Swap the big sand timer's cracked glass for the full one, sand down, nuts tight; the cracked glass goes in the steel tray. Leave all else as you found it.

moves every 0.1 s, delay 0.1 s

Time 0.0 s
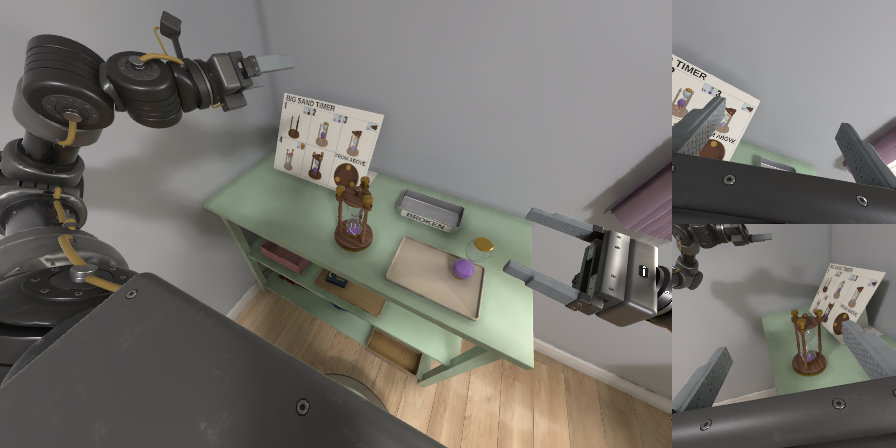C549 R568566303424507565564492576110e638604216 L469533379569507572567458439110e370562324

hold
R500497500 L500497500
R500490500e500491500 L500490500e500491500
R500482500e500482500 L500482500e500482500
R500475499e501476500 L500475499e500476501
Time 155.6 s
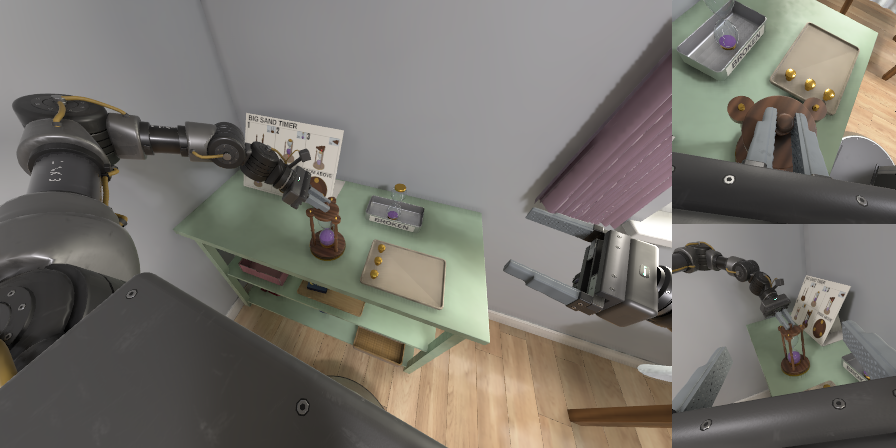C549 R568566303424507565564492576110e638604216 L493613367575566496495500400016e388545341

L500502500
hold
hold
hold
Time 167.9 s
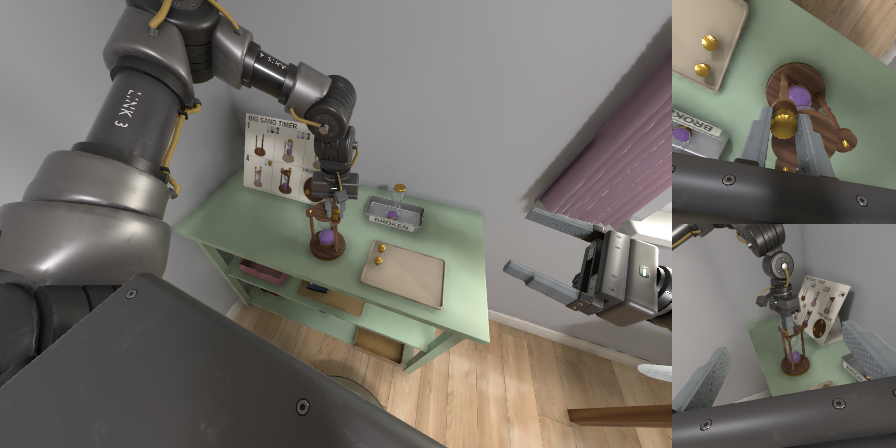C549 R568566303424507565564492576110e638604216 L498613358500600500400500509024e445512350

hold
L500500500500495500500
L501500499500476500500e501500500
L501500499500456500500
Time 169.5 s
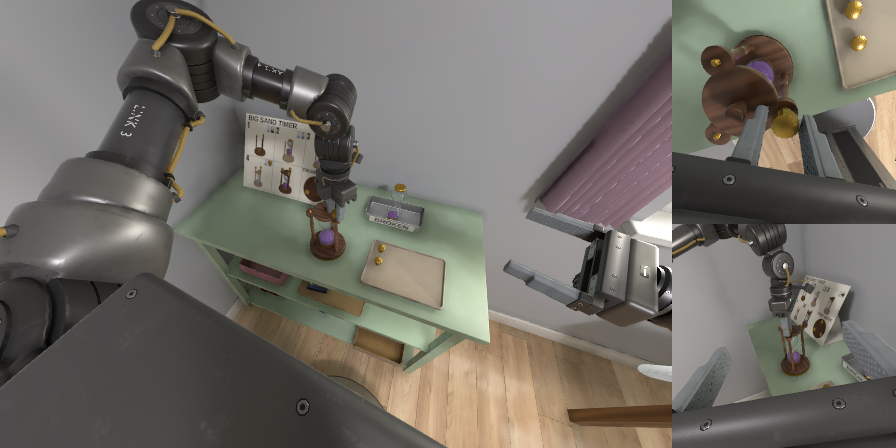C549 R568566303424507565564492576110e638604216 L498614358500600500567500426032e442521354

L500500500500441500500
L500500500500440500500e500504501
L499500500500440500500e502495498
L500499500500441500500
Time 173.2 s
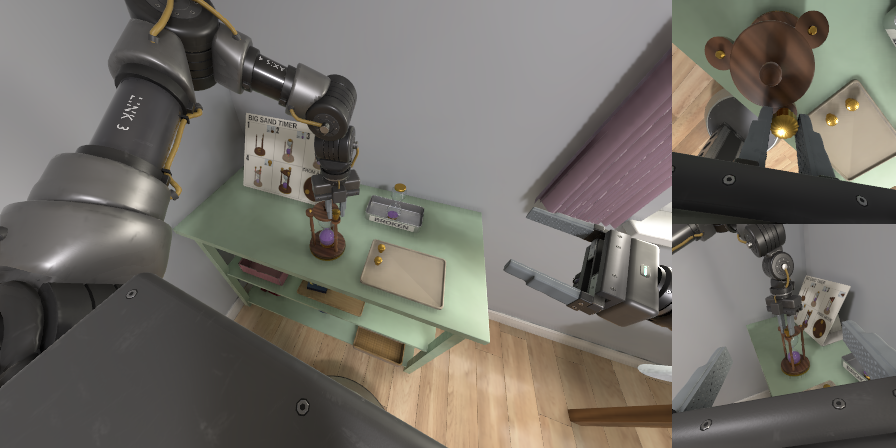C549 R568566303424507565564492576110e638604217 L498613358500600500599500513024e444515352

L499500500500560500500
L499500500500560500500
L500500500500559500500e500501500
L500500500500559500500
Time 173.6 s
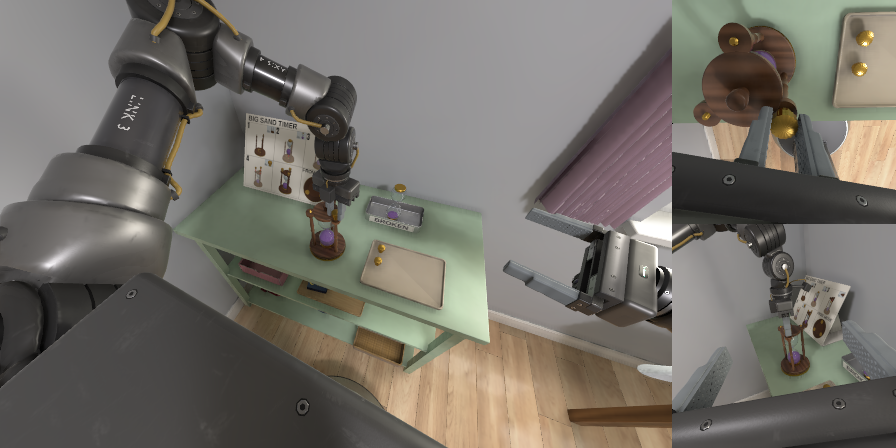C549 R568566303424507565564492576110e638604216 L498614358500600500576500435024e444515352

L500500500500559500500
L500500500500559500500e498501501
L499500500500560500500
L499500500500560500500
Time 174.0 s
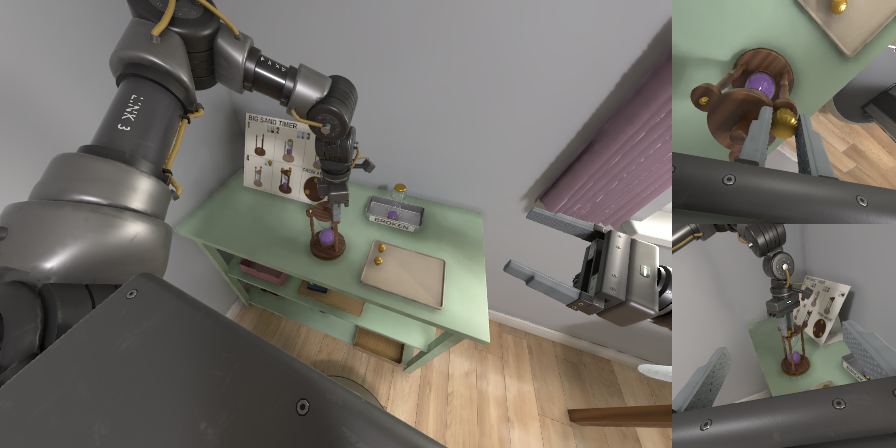C549 R568566303424507565564492576110e638604217 L498614358500600500503500400024e444515352

L500500500500559500500
L500500500500559500500e498503501
L500500500500560500500
L500500500500559500500
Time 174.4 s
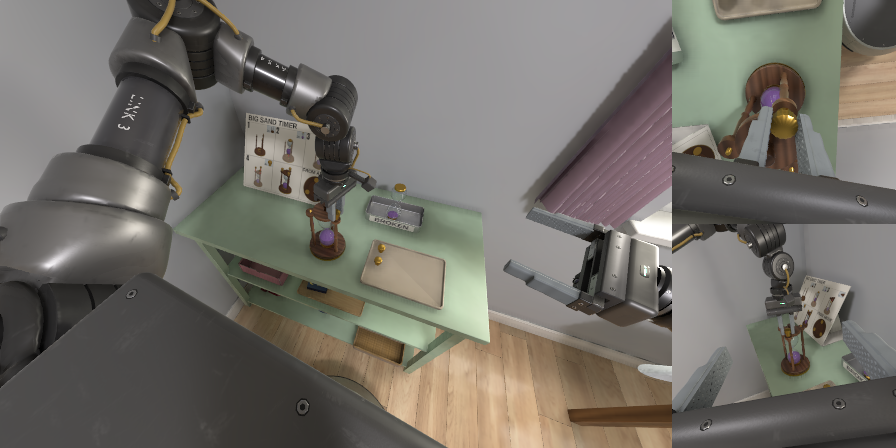C549 R568566303424507565564492576110e638604217 L498614359500600500428500431024e444515351

L500500500500559500500
L499500500500555500500
L499500500500536500500
hold
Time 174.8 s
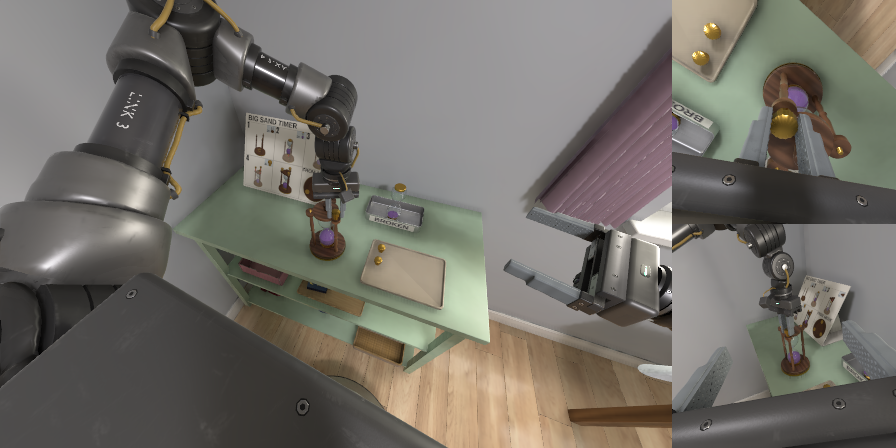C549 R568566303424507565564492576110e638604217 L498614359500600500400500503024e445513351

L499500500500502500500
hold
hold
L500500500500500500508
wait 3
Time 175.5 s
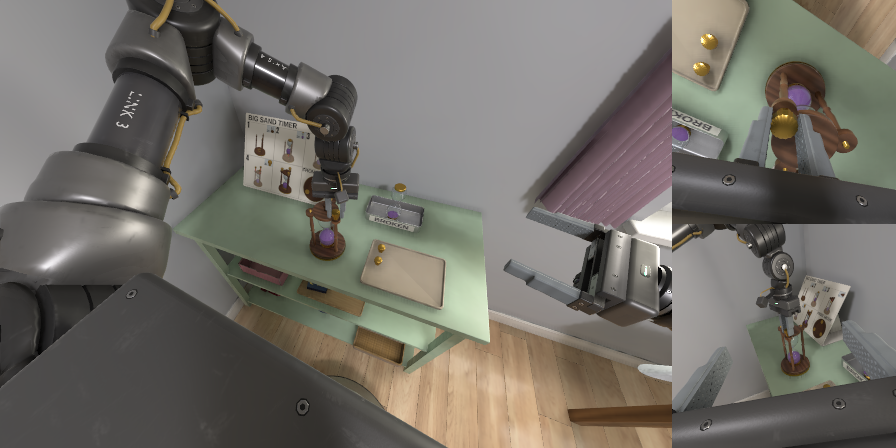C549 R568566303424507565564492576110e638604217 L498614359500600500400500508027e445513351

L500499500500487500500
L500499500500465500500
L500500500500448500500
L500500500500442500500e497506503
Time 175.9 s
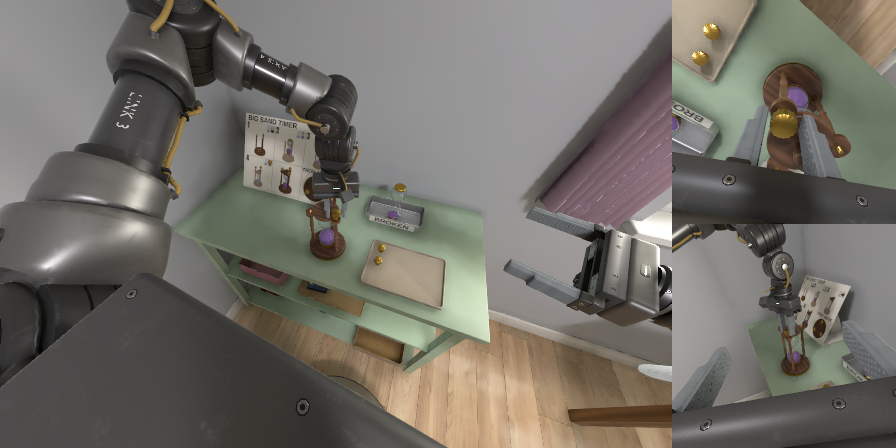C549 R568566303424507565564492576110e638604217 L498613359500600500401500487032e445514351

L499500500500441500500
L500500500500441500500
L500500500500440500500
L500500500500441500500e497505502
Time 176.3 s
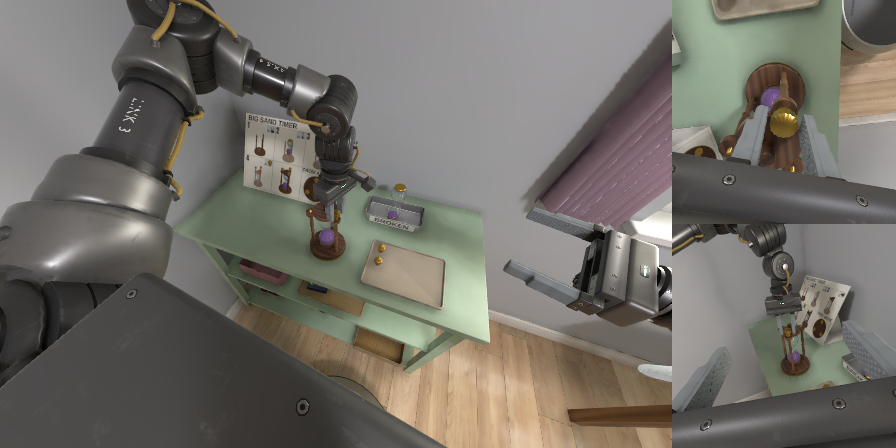C549 R568566303424507565564492576110e638604216 L498614359500600500442500418032e443517352

L500500500500441500500
L500500500500441500500
L500500499500440500500
L499500500500441500500
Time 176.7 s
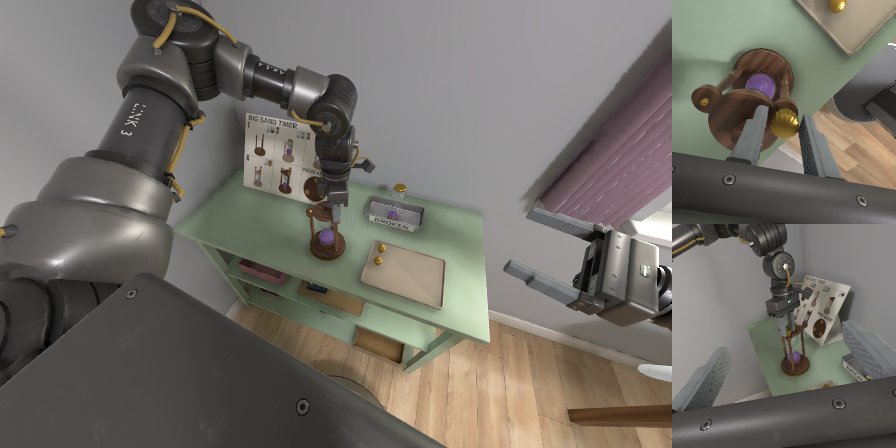C549 R568566303424507565564492576110e638604217 L498614359500600500522500402032e442520354

L500500500501441500500e499506502
L500500500500441500500
L500500499500441500500e502497499
L500500500500440500500
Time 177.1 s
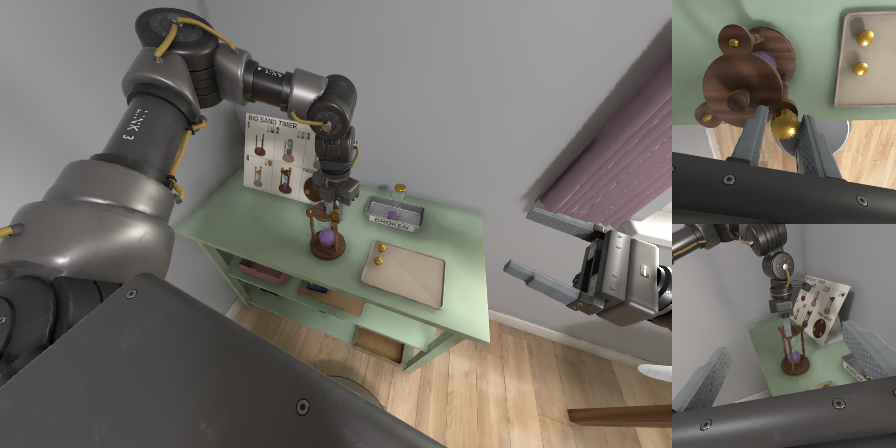C549 R568566303424507565564492576110e638604216 L498614358500600500587500450032e441523354

L500499500500441500500e501498499
L500500500500441500500
L500500500500441500500e502497499
L500500500500441500500e502496499
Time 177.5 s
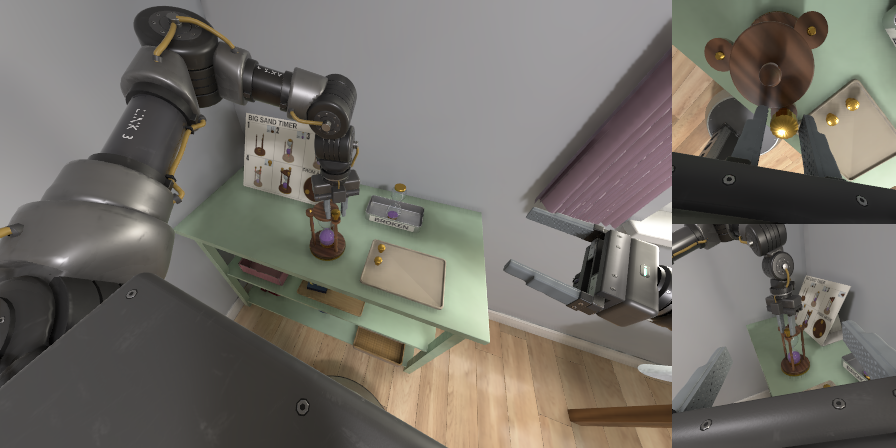C549 R568566303424507565564492576110e638604217 L498613359500600500595500532032e441523354

L500499500500441500500
L500500499500441500500
L499501500499440500500e499500500
L499500500499440500500e501494498
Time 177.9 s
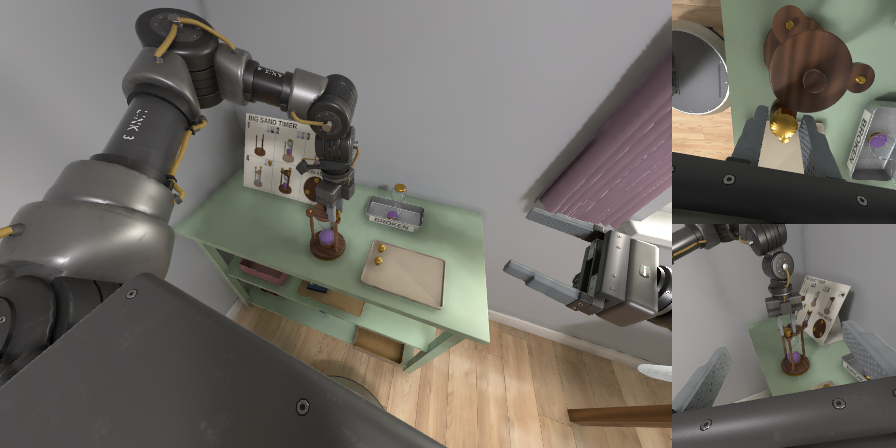C549 R568566303424507565564492576110e638604217 L498614359500600500541500591032e441524355

L500499500500441500500
L501499499500441500500
L500500500500441500500e499506502
L500500501500441500500e501497499
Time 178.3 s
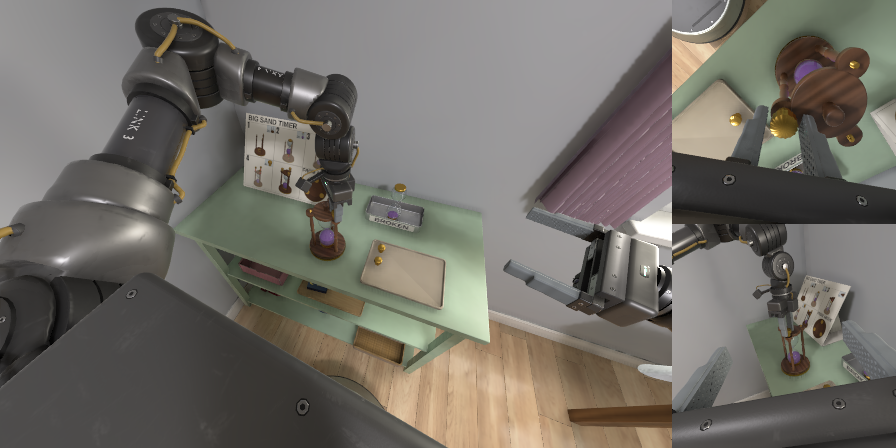C549 R568566303424507565564492576110e638604217 L498613358500600500459500591032e441524355

L499501500500453500500e502494498
L500500499500475500500
hold
hold
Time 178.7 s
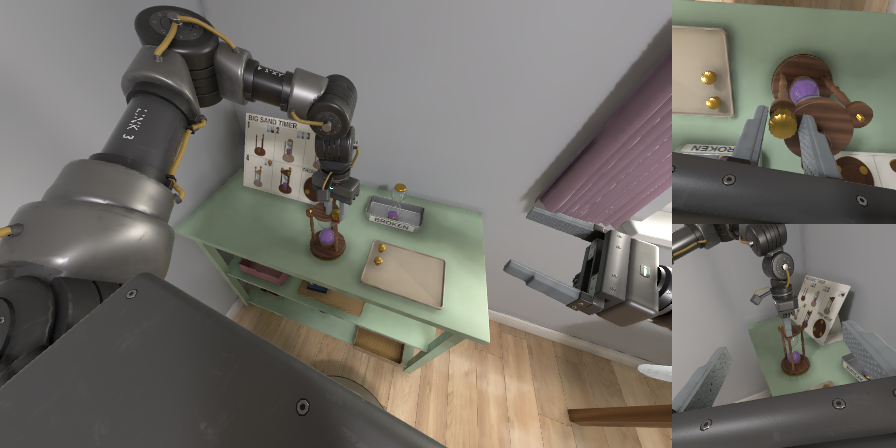C549 R568566303424507565564492576110e638604216 L498614359500600500413500550032e441522354

L500500500500500500490
hold
L500500500
hold
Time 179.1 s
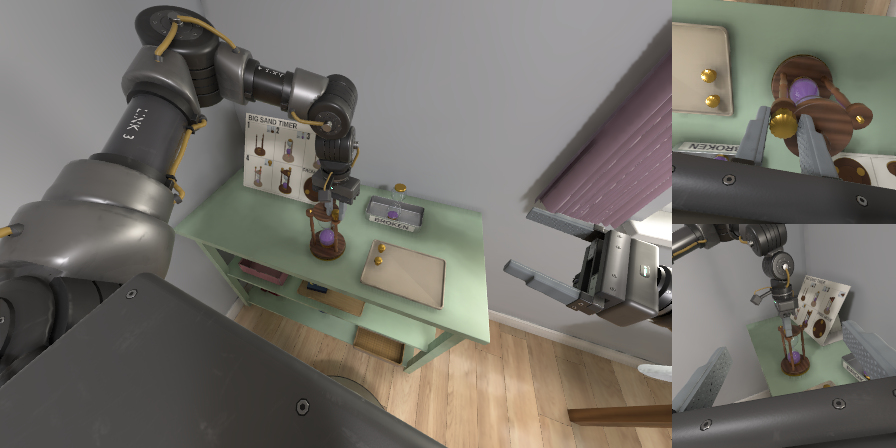C549 R568566303424507565564492576110e638604216 L499614358500600500413500549025e442522354

hold
L499500500500500500497
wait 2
L499500500500524500500
L499500500500547500500e502494498
L500500500500558500500
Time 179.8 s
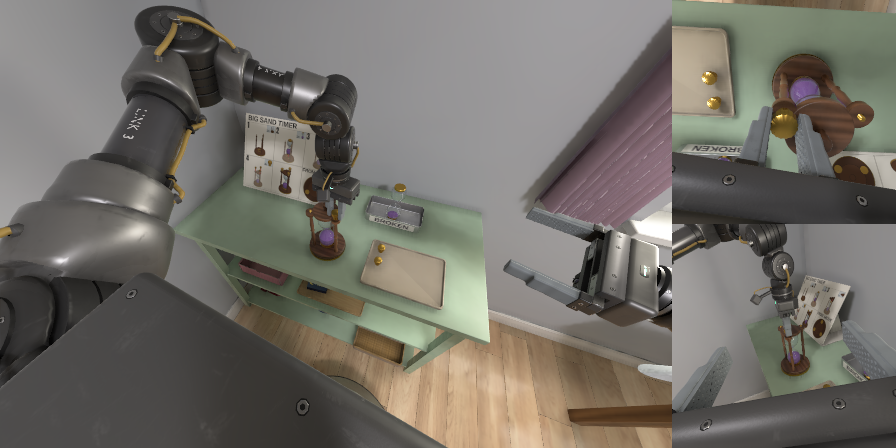C549 R568566303424507565564492576110e638604217 L498614358500600500419500558024e441522354

L499500500500559500500
L499500500500559500500e503491497
L499500500500559500500
L499500500500560500500
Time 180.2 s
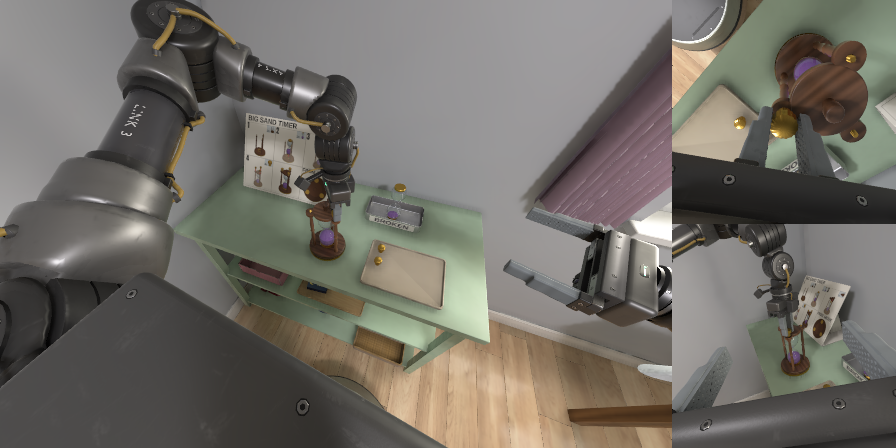C549 R568566303424507565564492576110e638604216 L498614358500600500487500599024e442520353

L499500500500560500500e503493497
L499500500500559500500
L499500500500559500500
L499500500500559500500
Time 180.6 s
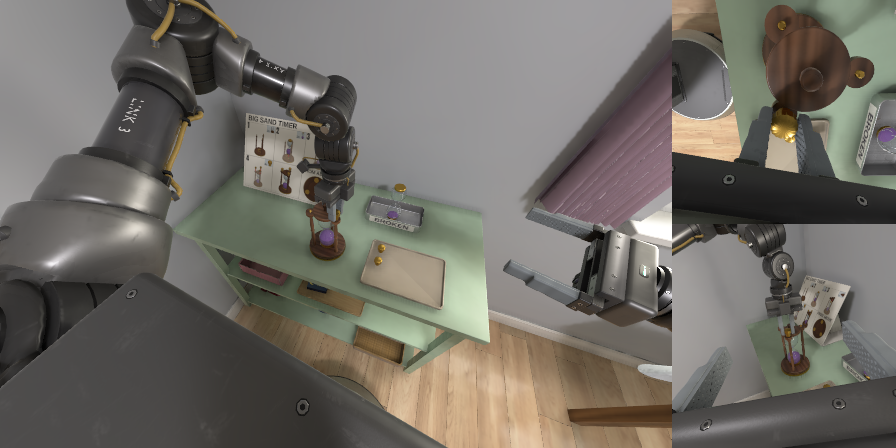C549 R568566303424507565564492576110e638604216 L498614358500600500565500576024e443517352

L499500500501559500500e500500500
L499500500501560500500
L499500500500559500500
L500500500500560500500e501500500
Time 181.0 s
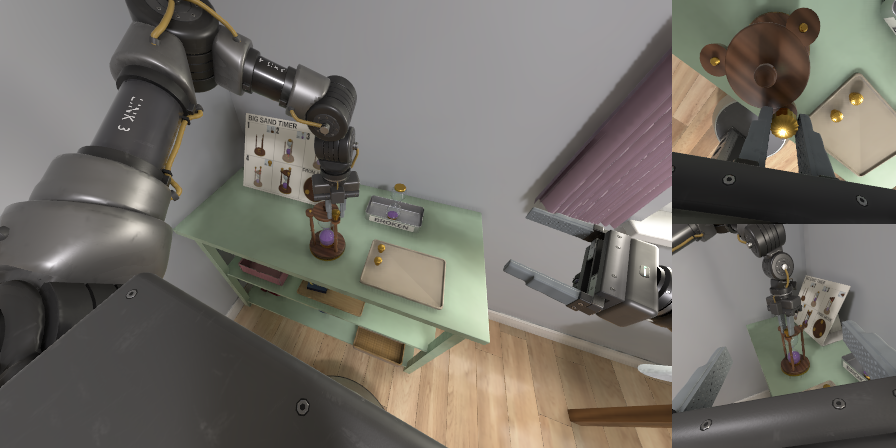C549 R568566303424507565564492576110e638604216 L498614358500600500600500503024e444516352

L500500500500559500500
L500500500500559500500
L500500500500560500500e500500500
L499500500500560500500
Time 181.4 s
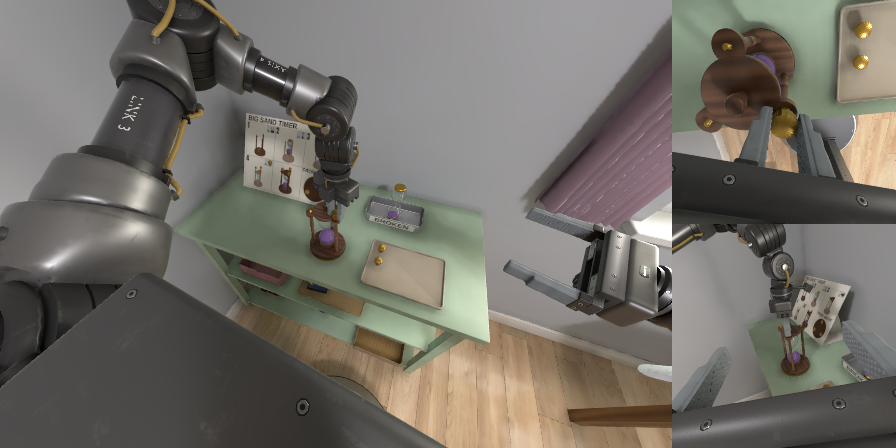C549 R568566303424507565564492576110e638604216 L499614358500600500569500428024e444515352

L499500500500560500500
L499500500500559500500
L500500500500559500500e498504502
L500500500500559500500
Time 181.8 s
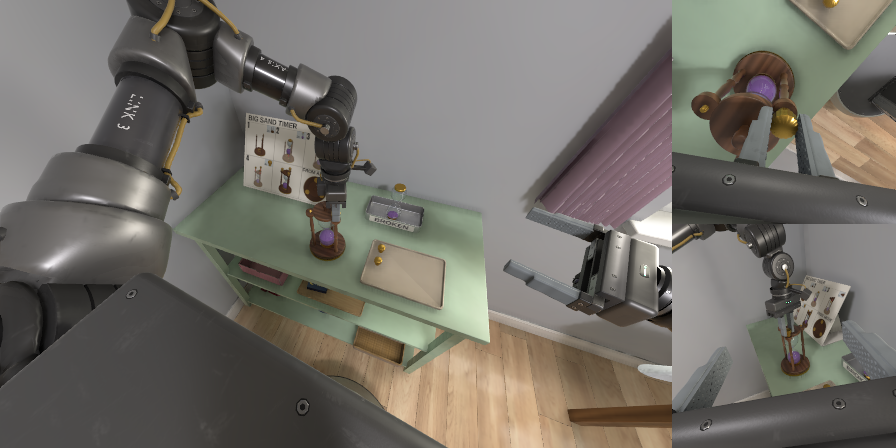C549 R568566303424507565564492576110e638604216 L498614358500600500492500400024e445514351

L500500500500559500500
L500500500500559500500
L500500500500560500500e498503501
L500500500500559500500
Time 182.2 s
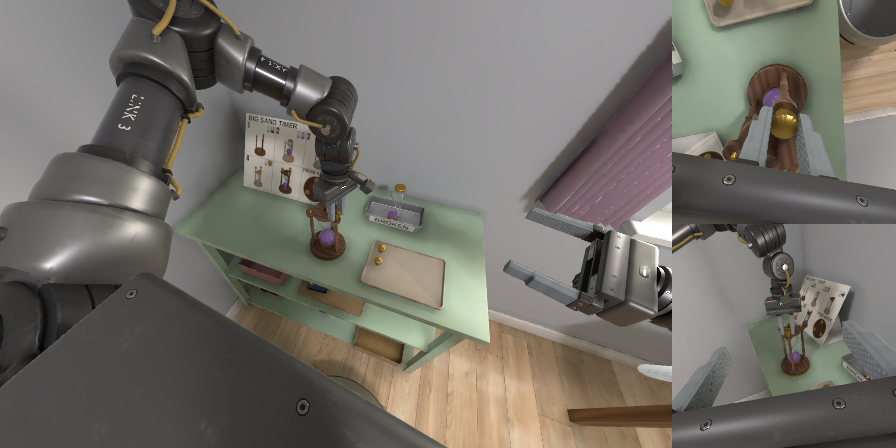C549 R568566303424507565564492576110e638604216 L499614359500600500421500439024e445514351

L499500500500556500500
L499500500500536500500
L499500500500515500500
hold
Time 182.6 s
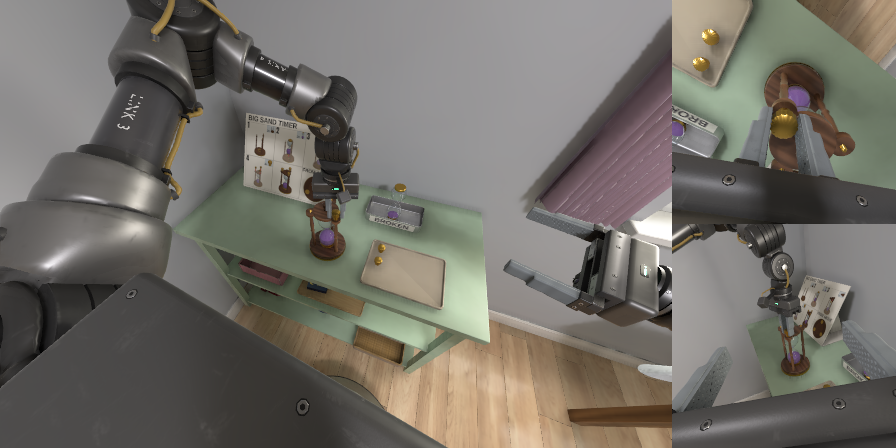C549 R568566303424507565564492576110e638604217 L498614359500600500400500506024e444514351

hold
L500500500500500500508
hold
hold
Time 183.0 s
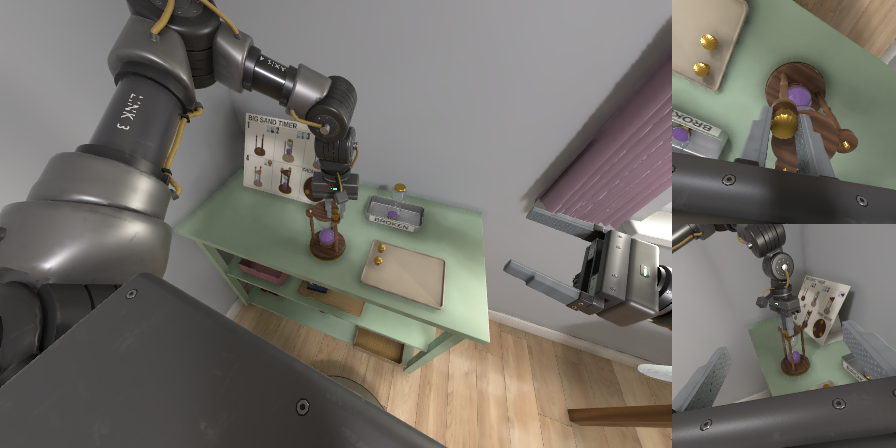C549 R568566303424507565564492576110e638604217 L498614358500600500400500509024e444514351

hold
L500500500500496500500
L500500500500476500500
L499499500500455500500
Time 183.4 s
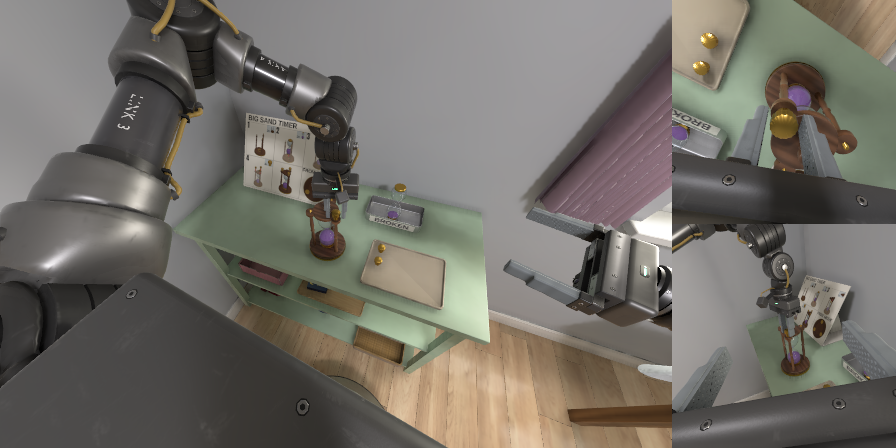C549 R568566303424507565564492576110e638604216 L498614358500600500400500504032e445514351

L499500500500443500500
L500500500500442500500e499505502
L501500500500441500500
L500500500500440500500
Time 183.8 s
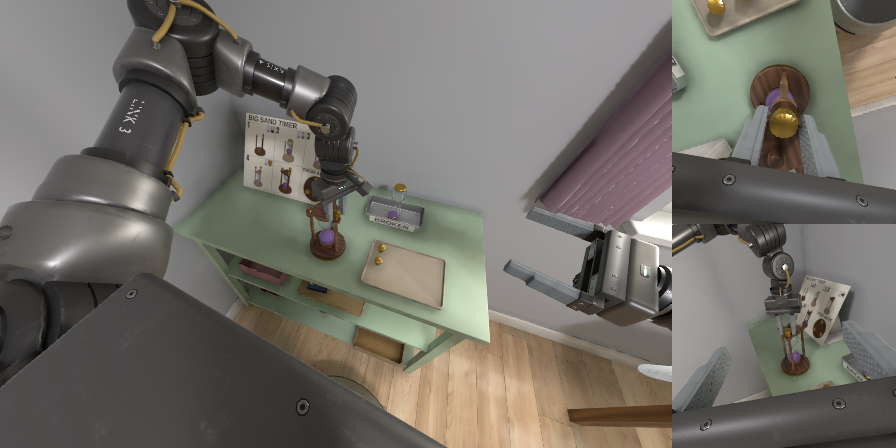C549 R568566303424507565564492576110e638604216 L498614358500600500426500432032e443517352

L500500500500441500500
L500500500500441500500
L500500500500441500500e498506502
L499500500500440500500
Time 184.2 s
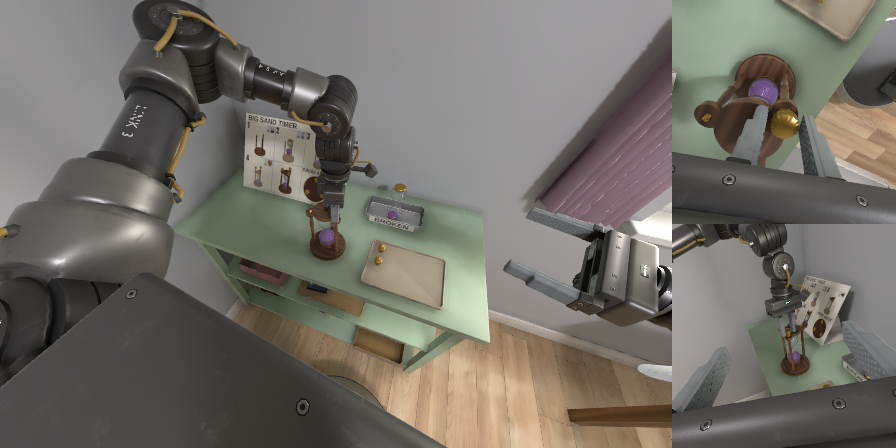C549 R568566303424507565564492576110e638604216 L498614359500600500501500400032e442521354

L500499499500441500500
L500500499500441500500
L500500500500441500500e500503501
L500500501500441500500e502494498
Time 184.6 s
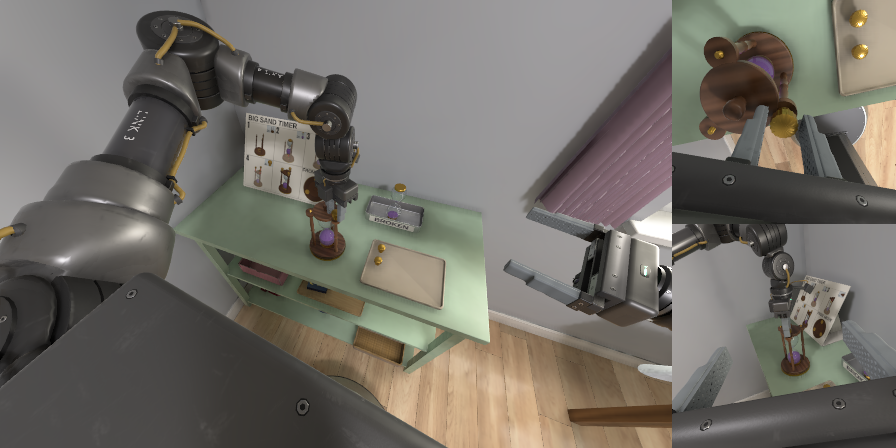C549 R568566303424507565564492576110e638604217 L498614358500600500575500434032e441524355

L500500500500441500500
L500500499500441500500
L500500499500441500500e501499500
L499500501500441500500e503493498
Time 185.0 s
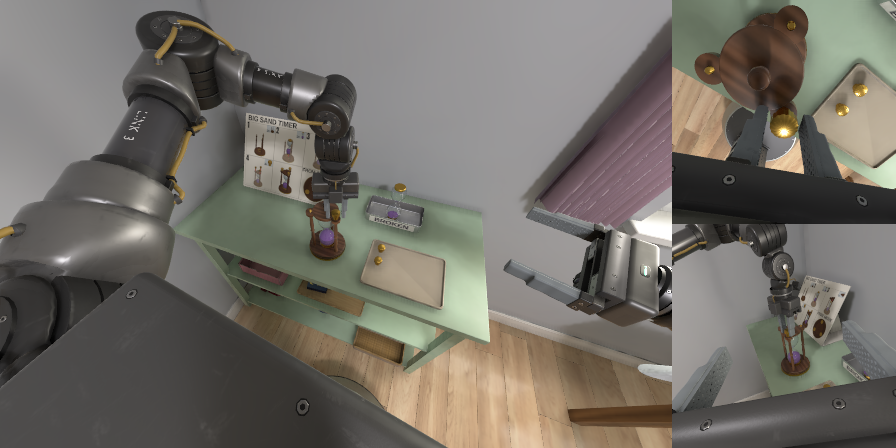C549 R568566303424507565564492576110e638604217 L498614358500600500599500511032e441524355

L500499500500441500500
L500500499500441500500
L500500500500441500500e501500500
L499500501500441500500e502495498
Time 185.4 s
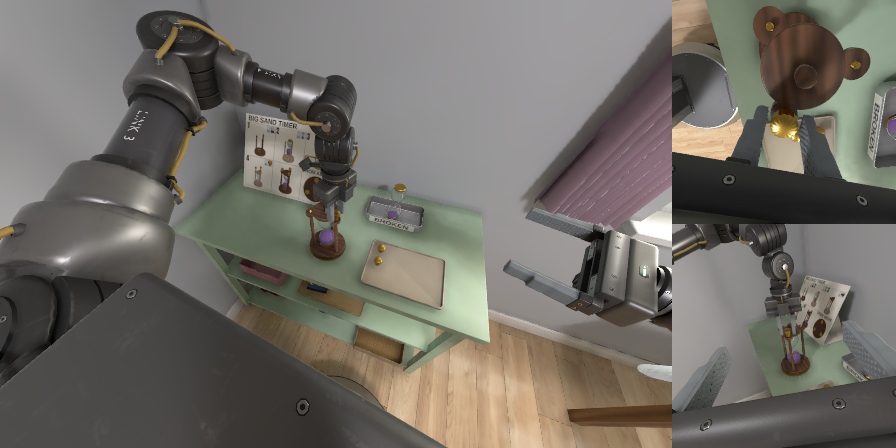C549 R568566303424507565564492576110e638604217 L498614359500600500559500581032e441524355

L500500500500440500500
L500500499499441500500e499504501
L500500499499440500500e501499500
L500500500500441500500e501495499
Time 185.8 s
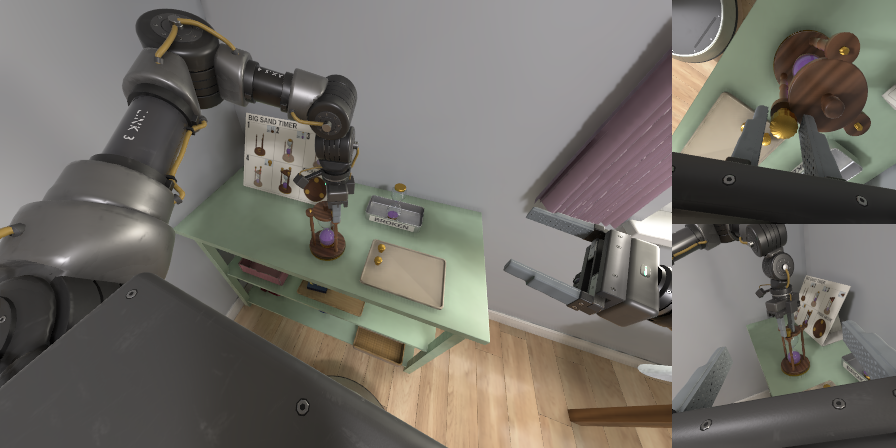C549 R568566303424507565564492576110e638604217 L498614359500600500479500598032e441523355

L500500500500441500500
L500500500500445500500
L500500500500464500500
L500500500500485500500
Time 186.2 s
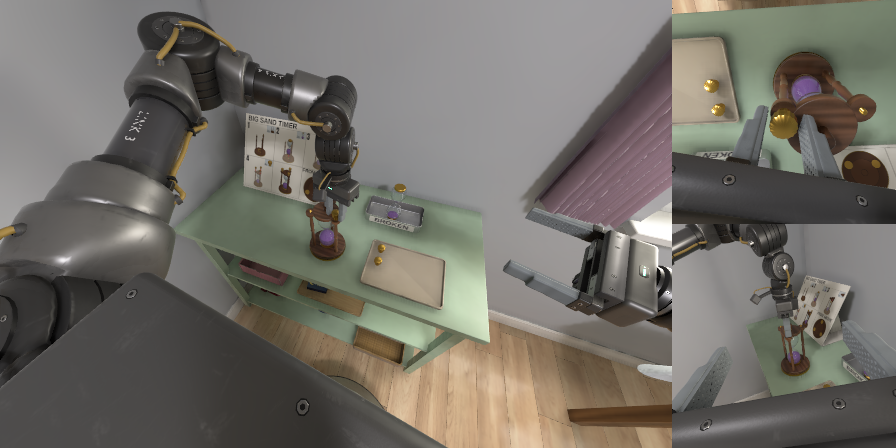C549 R568566303424507565564492576110e638604216 L498614359500600500416500554032e441524355

Le500497499
L500500500500500500490
L500499500
hold
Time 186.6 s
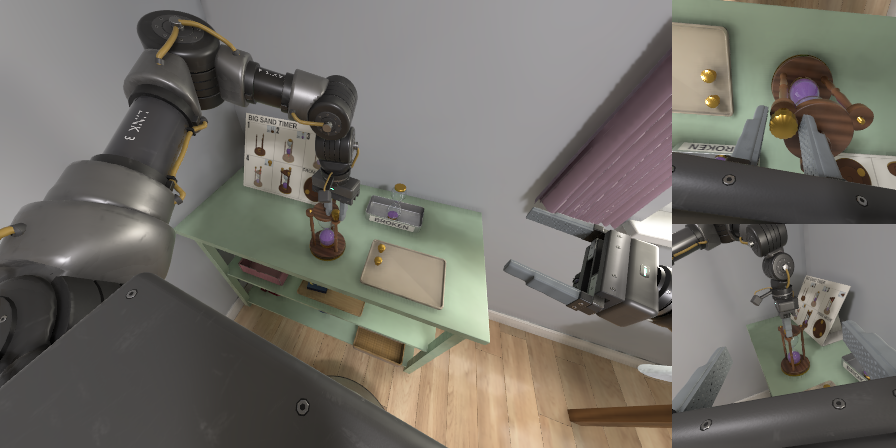C549 R568566303424507565564492576110e638604217 L498614359500600500413500549032e441524355

hold
hold
hold
L499500500500523500497
L499500500500547500500
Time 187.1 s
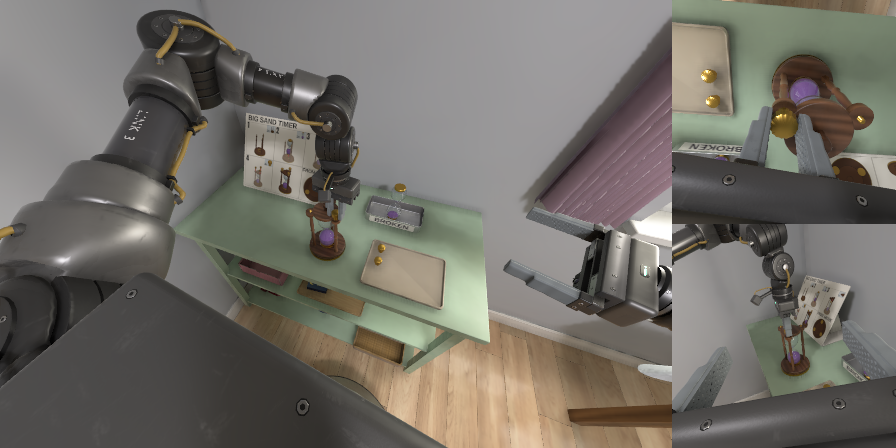C549 R568566303424507565564492576110e638604217 L498614359500600500414500551024e441524355

L499500500500559500500e501493498
L499500500500559500500
L499500500500559500500e503491497
L499500500500560500500
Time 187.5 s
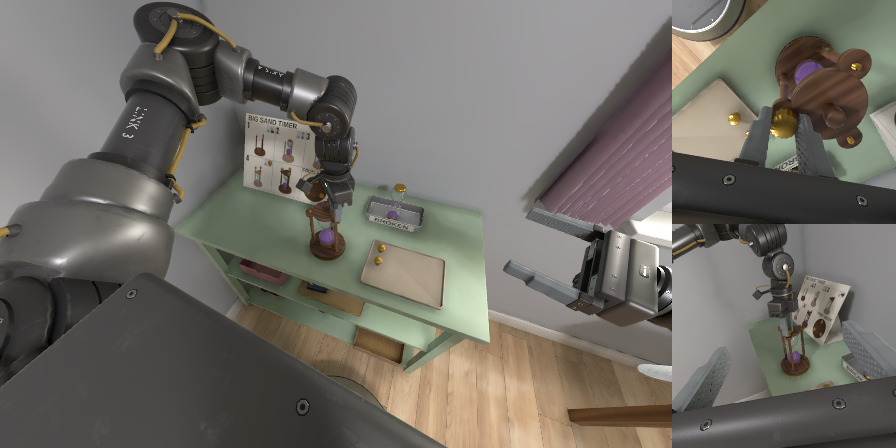C549 R568566303424507565564492576110e638604217 L498614359500600500477500597024e442522354

L499500500500560500500
L499500500500559500500e503492497
L499500500500559500500
L499500500500559500500
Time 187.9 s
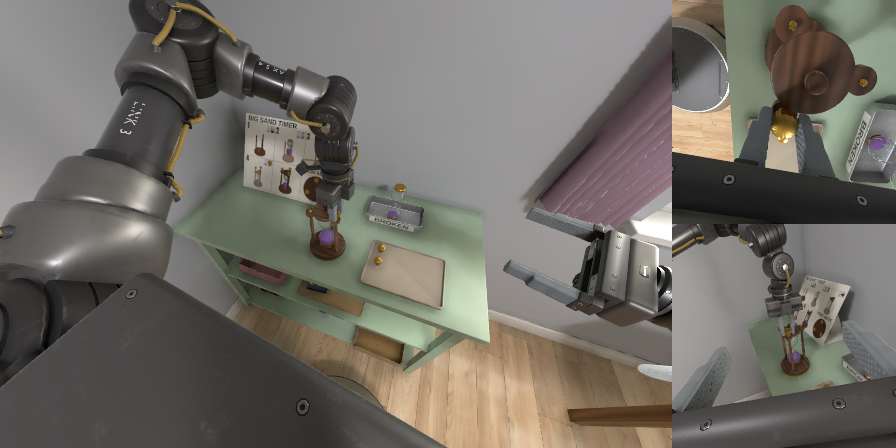C549 R568566303424507565564492576110e638604216 L498614358500600500557500582024e443519353

L499500501501559500500e504491496
L499500501501560500500
L499500501500560500500e501500500
L499500501500559500500
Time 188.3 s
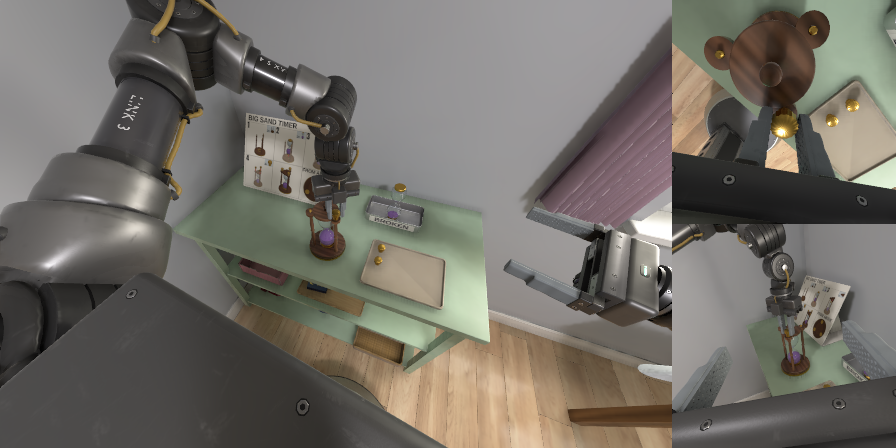C549 R568566303424507565564492576110e638604217 L498614359500600500599500512024e444515352

L500500501500559500500
L500500501501560500500e501500500
L500500501500559500500
L500500500500559500500
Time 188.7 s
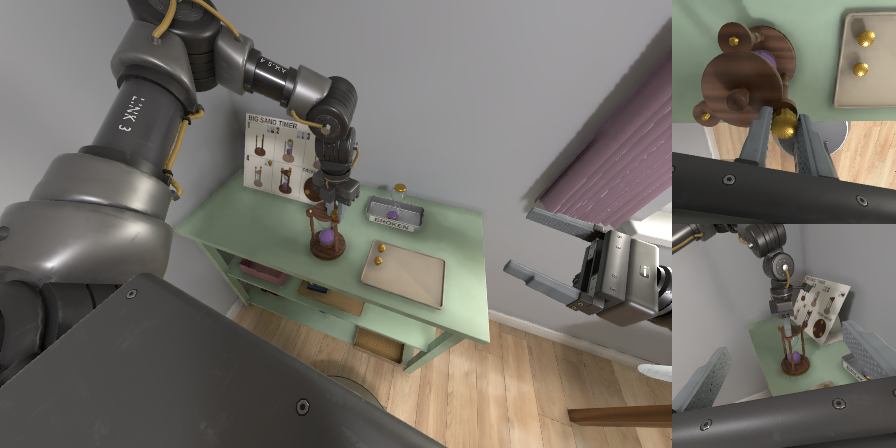C549 R568566303424507565564492576110e638604217 L498614359500600500576500435024e444516352

L500500500500560500500
L500500500500559500500e496504502
L500500500500559500500
L500500500500559499500
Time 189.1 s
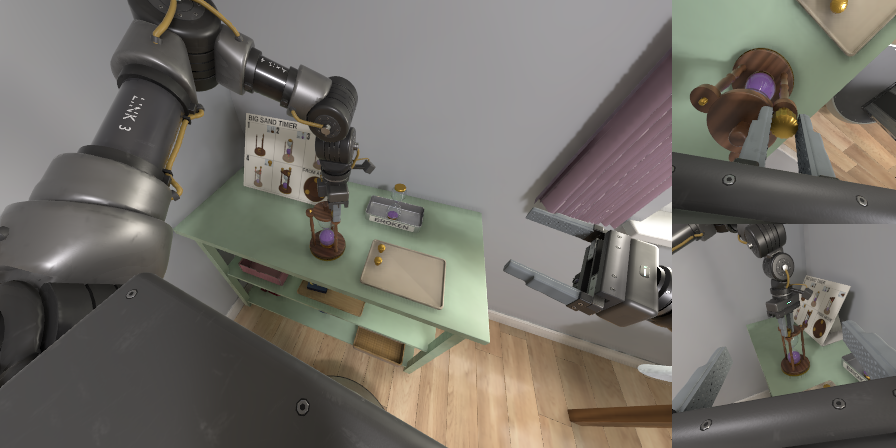C549 R568566303424507565564492576110e638604216 L498614358500600500503500400024e444515352

L500500500500560500500
L500500500500559500500e500500500
L500500500500559500500
L500500500500559500500
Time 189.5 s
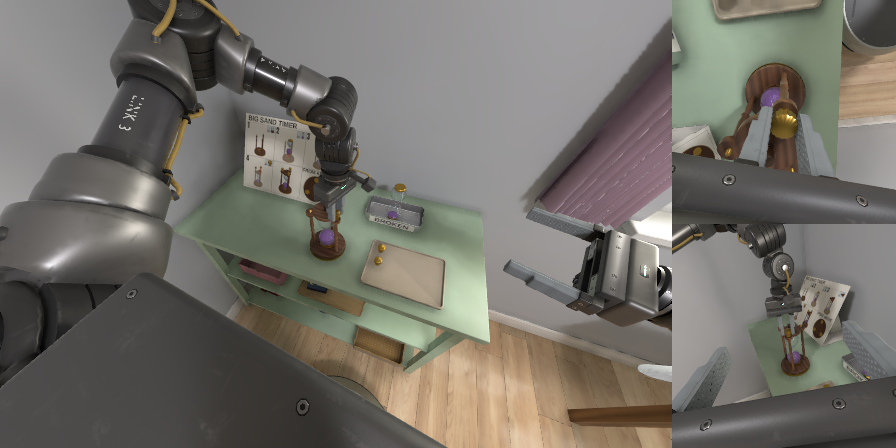C549 R568566303424507565564492576110e638604217 L498614359500600500428500431024e444515352

L500500500500559500500
L500500500500556500500
L500500500500536500500
hold
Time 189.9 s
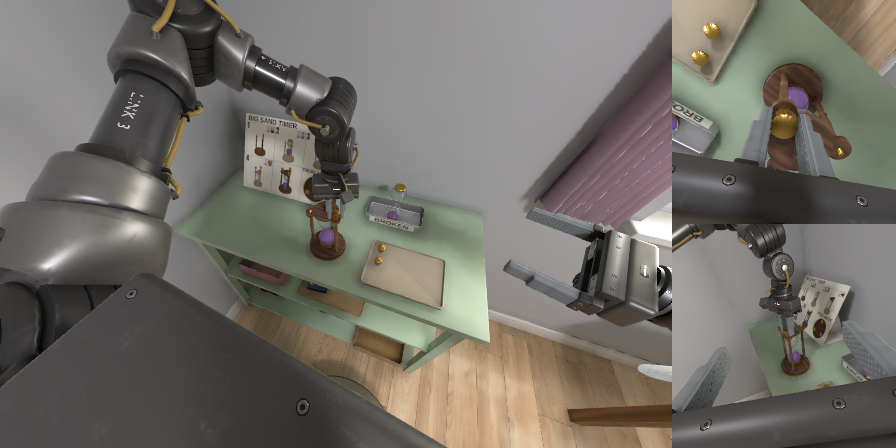C549 R568566303424507565564492576110e638604217 L498614359500600500400500502024e445514351

L499500500500503500500
hold
hold
hold
L500500500500499500508
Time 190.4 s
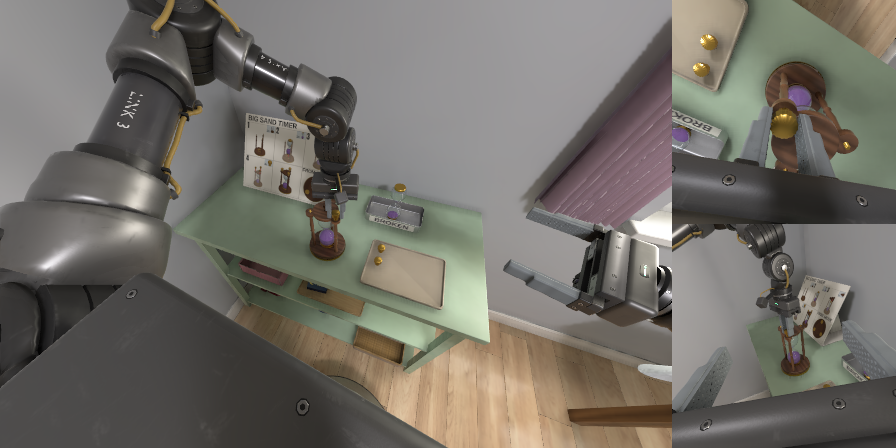C549 R568566303424507565564492576110e638604216 L498614358500600500400500509024e445513351

hold
hold
hold
L500500500500489500500
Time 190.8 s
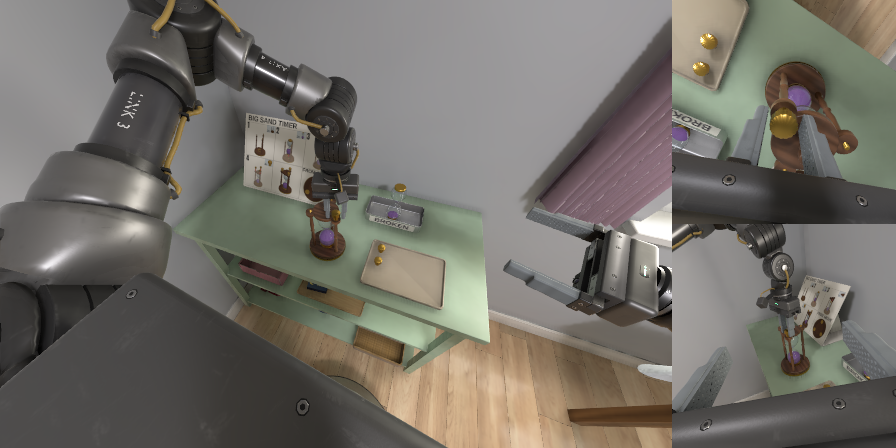C549 R568566303424507565564492576110e638604216 L498614358500600500400500508032e445513351

L500500500500469500500
L499500500500453500500e497504502
L499500500500446500500
L500500500500446500500
